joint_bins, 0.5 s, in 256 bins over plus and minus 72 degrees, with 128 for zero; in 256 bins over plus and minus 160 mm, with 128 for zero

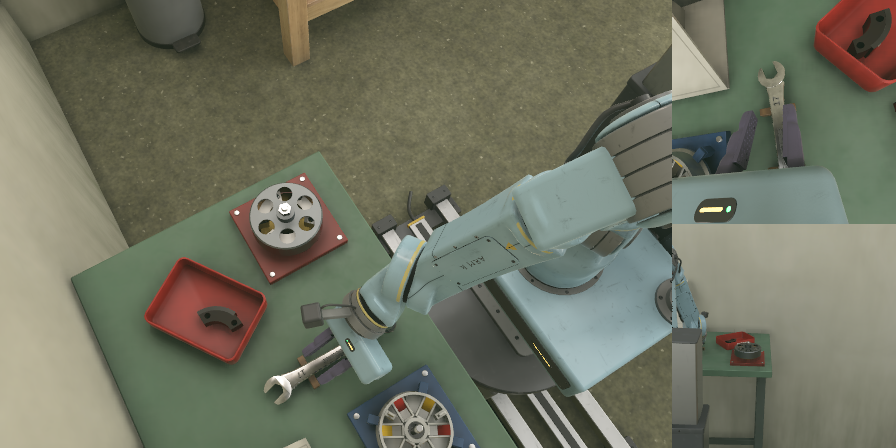R joints -24 20 -35 139 144 37 16, 532 -34 869, 79 -1 -62, -1 -100 1, 32. Torso joints 381. Camera 590 115 1692, -20 -34 -92, -86 51 1

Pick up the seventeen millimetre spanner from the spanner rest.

130 131 129 129 126 134 125 112 128
